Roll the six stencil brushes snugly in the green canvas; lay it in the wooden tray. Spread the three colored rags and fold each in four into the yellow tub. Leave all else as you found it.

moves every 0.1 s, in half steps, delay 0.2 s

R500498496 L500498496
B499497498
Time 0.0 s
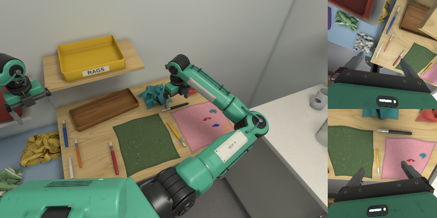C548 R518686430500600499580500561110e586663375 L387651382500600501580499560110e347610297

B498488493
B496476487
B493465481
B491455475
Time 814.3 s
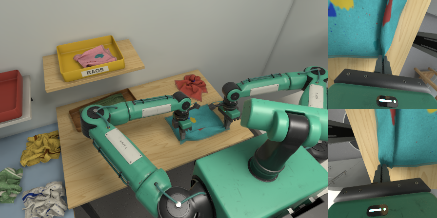C548 R584721417508598480463522590002e672656436 L527722403509597479538478410002e442649371

R503516488516500507500 L502512490514500505500
R502510492512500503500 L502508492510500504500
R500504496506500502500
hold
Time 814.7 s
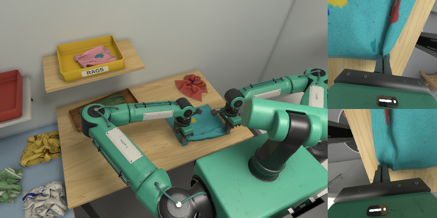C548 R585726414504599488462513592002e673658435 L528725401505599488538487408002e442648371

hold
hold
hold
hold
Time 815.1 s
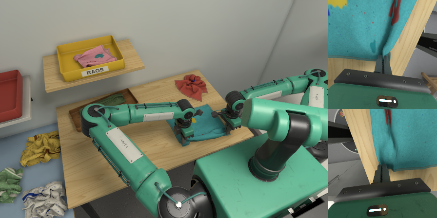C548 R585726414503599490462510592002e674658435 L528725400505599490538489408002e442648371

hold
R500500500
hold
hold
R500498496
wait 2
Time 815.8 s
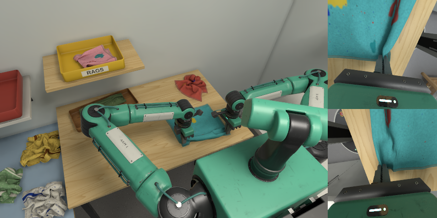C548 R585727414503599490462510592002e674658435 L528725400505599490538489408002e442648371

R502500498506500502500 L500502496506502504500
R502502496512500503500 L500506496512502507500
R502504494514500505500 L500506494516500507500
R502504496512500505500 L498506494514500507500
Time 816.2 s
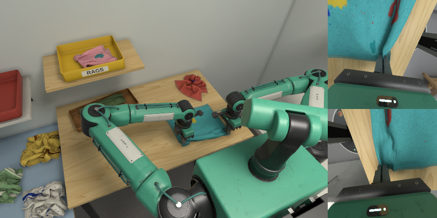C548 R586727414503600493462507592002e674658435 L528726400503600493538492408002e442648371

R500502496508500504500 L498504496508500504500
hold
hold
hold
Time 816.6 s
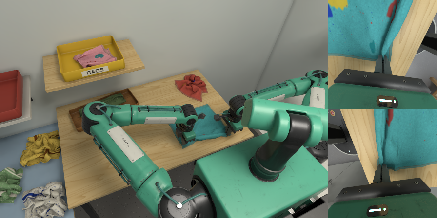C548 R586728413499600501462499592002e675659434 L528726400499600501538502408002e443646372

R500498498
hold
R500500498 L498502498
R500502498
R500502498
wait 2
R500502496500500498521 L500502494500500500529
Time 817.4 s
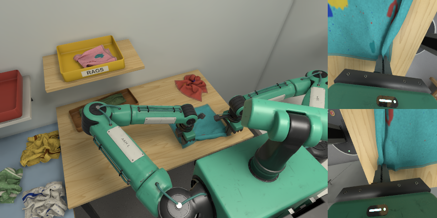C548 R586728413499600501462499592002e675659434 L528726400499600501538501408002e443646372

R504502490 L501502488
R505502486500500500500 L505500482
R507500484 L507498480
R507500486 L505498484
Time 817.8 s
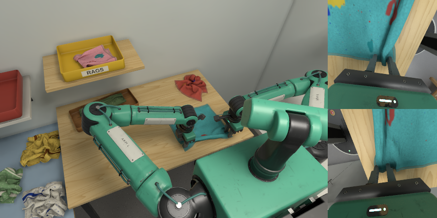C548 R586728412500600500462500592023e675659434 L528727399499600501538501408031e443646372

L502498492
hold
hold
L500500498
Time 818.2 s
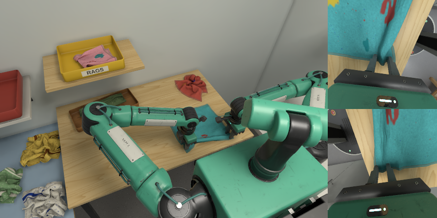C548 R587728411500600500462499592023e676659434 L529727396499600501538501408031e443647372

R500502498 L500502498
L500504498
L500504498
hold
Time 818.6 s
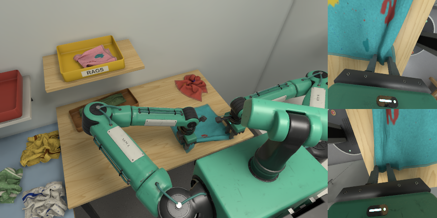C548 R587728411500600500462500592023e676659434 L529727396499600501538501408031e443647372

hold
R500502496500500500515 L500502496502500500528
R502500492 L502502490
R505502488 L503502484
R507502486 L505502480
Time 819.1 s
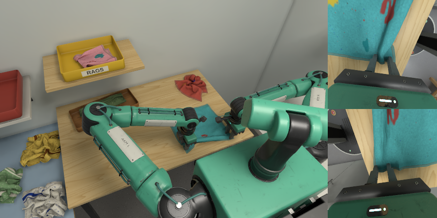C548 R587728410500600500462500592036e676659434 L529727396499600502538502408040e443647372

R505502486 L505502480
L503502488
hold
hold
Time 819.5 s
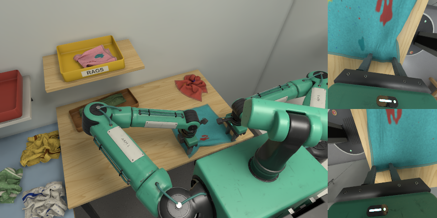C548 R589728408500600500462500592038e677659433 L530727393499600502538502408059e443647372

R500488498502500500508 L500492498500500500487
R500476500 L498482500
R496470510500500500500 L496474504
R491472520 L492474508
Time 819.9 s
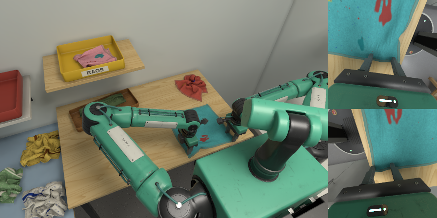C548 R589726408500600501462499592046e677659433 L530726393499600501538501407046e444647372

R488476533 L487478521498498500500
R484482541500500498500 L486482531
R482488547 L484488535500500500500
R482492547 L482492533
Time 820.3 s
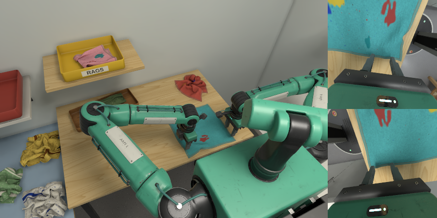C548 R587721414500600500462500592046e677656433 L528721396499600500539501408046e442644370

R484502543 L481500529
R486510539e488498507 L483508527
R486518537500500500500 L487516525
R488522533 L489520521
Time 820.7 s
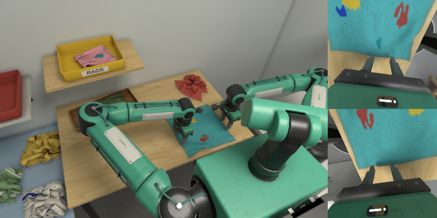C548 R583721424501600500462500592046e675656434 L525721404499600500538501408046e441644369

R491520522 L491520514e500508502
R495516514 L493514510
R496508506 L496506504
L500502498
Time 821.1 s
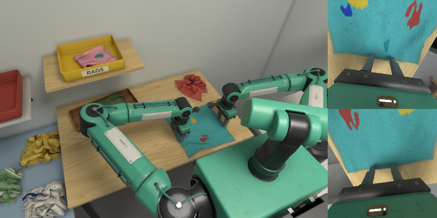C548 R581725431501600500462501592046e672657435 L522725408499600500538501408046e441647370

hold
hold
R498500498 L500502500
R498504500 L500504500
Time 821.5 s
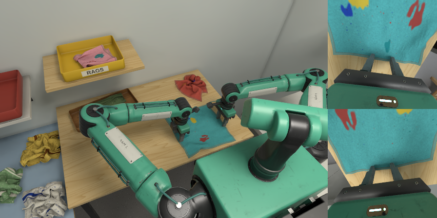C548 R581726432501600500462500592046e672658436 L522726409499600500538501408046e441647370

R498506500 L500506500500500498500
R498504500 L500504500
R498502498
hold
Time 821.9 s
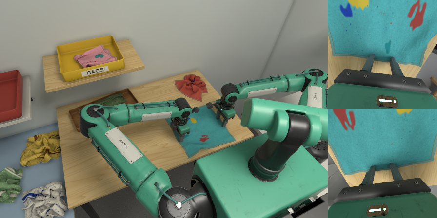C548 R580727432501600500462500592046e672658436 L523727409500600500538500408046e441648370

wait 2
L498500498
R498502498 L498502498
L500504498
R500502498 L500504498
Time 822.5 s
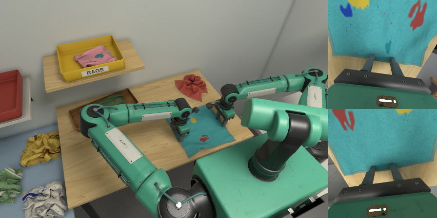C548 R580728432501600500462500592046e671658436 L522727409500600500538500408046e441648370

R500504498 L500504496
hold
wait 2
R500502498498500500497 L500504498500500500497
hold
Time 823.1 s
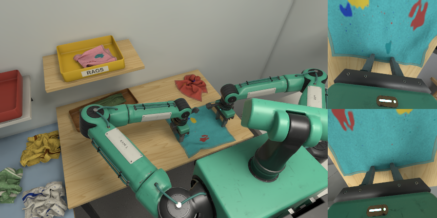C548 R580728432501600500462500592046e671659436 L522727409500600501538500408046e441648370

R500502498498500500497 L500502498498502500497
R500502498498500500497
R500502498498500500497 L500502498500500500497
R500502496500500500497 L500504496
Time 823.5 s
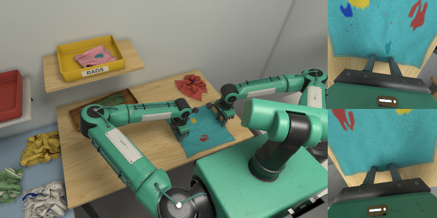C548 R580728432500600499462501592041e671659436 L522727409500600500538500407041e442648370

R502502496500500500497 L500502496500500500497
R502502496500500500497
R500504496498500500497 L500504498500500500497
R500502496
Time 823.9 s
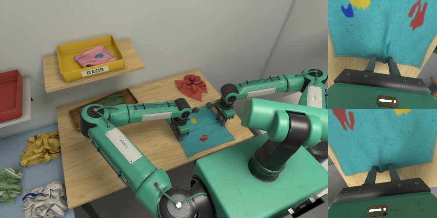C548 R580728432500600499462501592036e672659436 L522727409500600500538500407035e442648370

R500502496500500500497 L500502496500500500497
hold
R500502498500500500497 L500504498500500498497
hold
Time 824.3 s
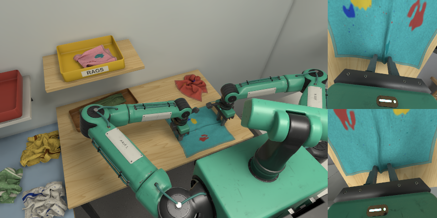C548 R580728432500600499462501592030e672659436 L522727409500600500538500408029e442648370

R500502498498500500497 L500502498500500500497
hold
R500504496500500500497 L500504496500500500497
hold
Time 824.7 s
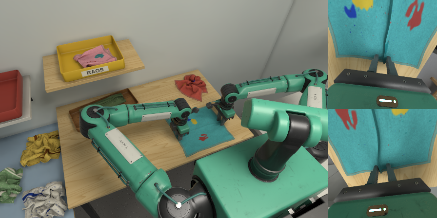C548 R580728432500600498462501592025e672659436 L522727409500600500538500408024e441648370

R500502496500500498497 L500502496500500500497
hold
R500502498498500500497 L500504498500500500497
hold
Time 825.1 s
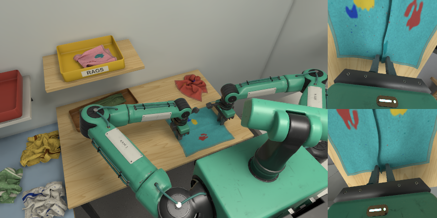C548 R580728432500600499462501592019e672659436 L522727409500600500538500408018e441648370

R500502498500500500497 L498502498498500500497
hold
R500502496500500500497 L500504498500500500497
hold
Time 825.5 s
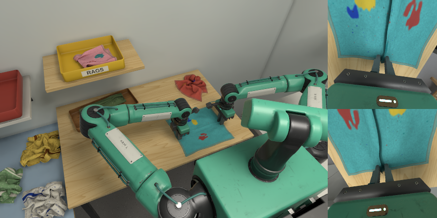C548 R580728432500600498462502592014e672659436 L522727409500600500538500408013e442648370

R500504498500500500497 L500504496500500500497
R500502498
R500502498500500500497 L500502498500500500497
hold
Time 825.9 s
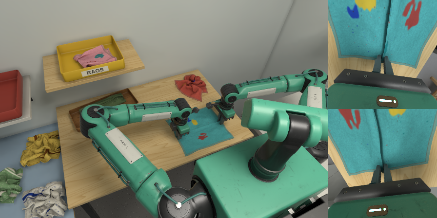C548 R580728432500600499462501592010e672659436 L522727409500600500538500408008e442648370

R500502498500500500497 L498504498500500500497
hold
hold
L500504498500500500507
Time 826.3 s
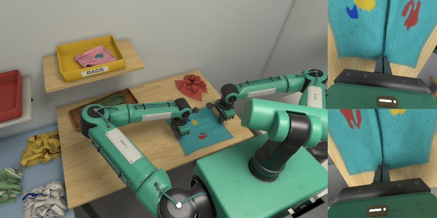C548 R580728432500600499461501592002e672659436 L522727409500600500538500408002e442648370

hold
R500504498500500500507
hold
hold
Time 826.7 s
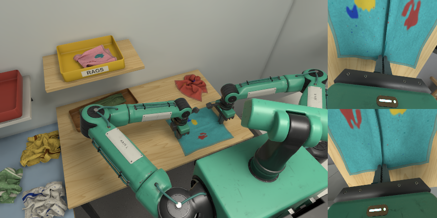C548 R580728432500600499461501592002e672659436 L522727409500600500538500408002e442649370

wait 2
R500492498500500500490 L500490498500502498490
R500478498 L500476498
R498460498 L500462496
R500448494 L502450492
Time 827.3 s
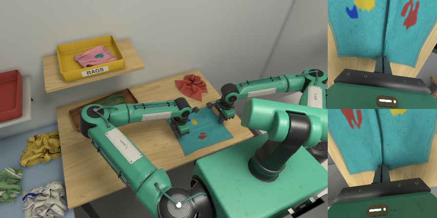C548 R580727432500600499461501592002e672659436 L522726409500600499538499407002e441648370

R502446492502500500500 L502446492
R502448492 L502448490
R503450488 L503450488e500470492
R505450484 L505452484
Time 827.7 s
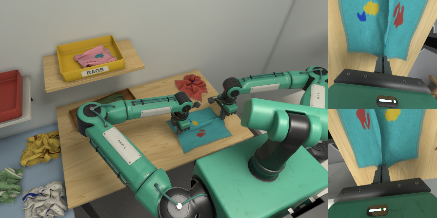C548 R580717431500600500461500592002e673655435 L523716408500600500538500407002e441644368

R507450480 L507450480
R509450478e504472494 L509450478
R507452476 L509452476
R507454476 L507454476
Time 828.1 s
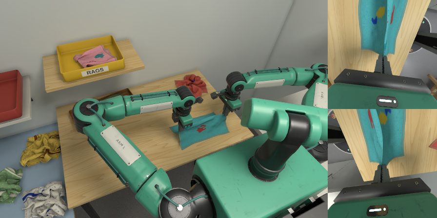C548 R582706428500600500461500592002e674651434 L524705405500600500538500407002e440637366

R507456478 L507456478
R507460480 L507460480
R507468484 L505468484
R503478488 L503478488e500484494
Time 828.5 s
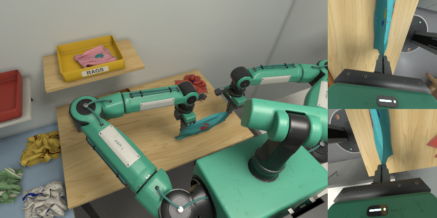C548 R583697423500600500461500592002e675645433 L526696400500600500538500407002e440632364

R502488492 L502488492
hold
hold
hold
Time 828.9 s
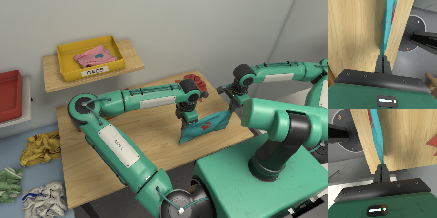C548 R584693422500600500461500592002e676643432 L527692398500600500538500407002e441628363

hold
hold
L500500496502500500500
hold
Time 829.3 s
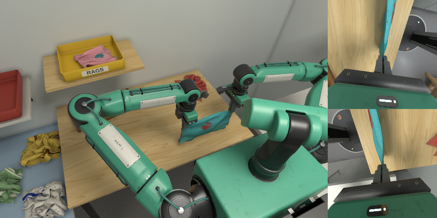C548 R584693422500600499461501592002e676643432 L527692398500600499538499407002e441628363

hold
hold
hold
hold
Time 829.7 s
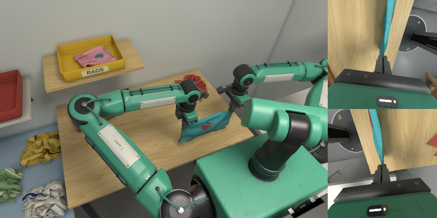C548 R584693422500600499461501592002e676643432 L527692398500600500538500407002e441628363

L500498498
hold
hold
hold
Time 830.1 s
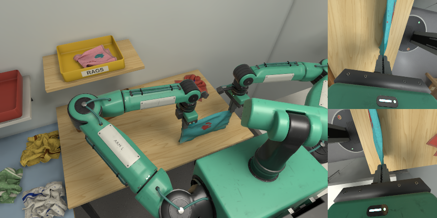C548 R584693422500600499461501592002e676643432 L527692398500600500538500407002e441628363

hold
hold
R496500504500502500500 L496502504
R493502512498502500500 L493504512498500498500
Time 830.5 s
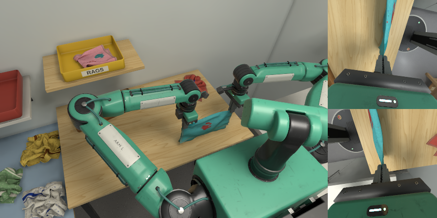C548 R584693422500600499461501592002e676643432 L527692398500600500538500407002e441628363

R489506521498500498500 L491506520496498498500
R487510525498500498500 L489510527
R487512527496500498500 L487512527498500500500
R487512527 L489512525498500498500
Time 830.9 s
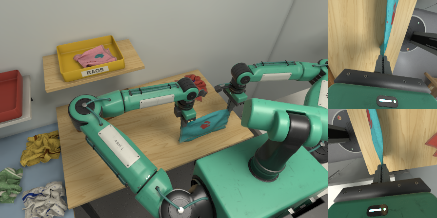C548 R583694425501600498462502592002e675644433 L525693402501600498538498408002e441630364

R489512525498500498500 L489514525496500498500
R489514523496500498500 L489514523496500498500
R489516521494500498500 L489516521496500498500
R491518520494500496500 L491518520494500496500
